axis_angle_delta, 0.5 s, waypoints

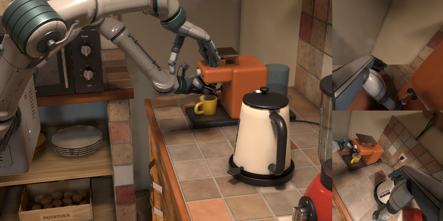R 556 -1 302, 0 0 -100, 92 39 0, 93, tips 15 -10 122, 21 103 119, 4 105 123, -13 105 119, -28 101 98. L 716 414 62, 89 -18 -42, -20 -98 0, 93, tips 15 10 122, 21 -104 119, 4 -105 123, -13 -106 119, -28 -102 98. Camera 352 -1135 681, 11 91 -40, 99 -13 -3

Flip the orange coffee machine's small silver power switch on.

right position: -0.1 0.1 0.0
left position: -0.3 0.1 3.0; rotation: -0.45 0.62 0.65 0.6; thumb: 0.2 0.0 0.1; index: 0.0 0.0 0.0; middle: 0.0 0.1 0.0; little: 0.0 0.0 0.0
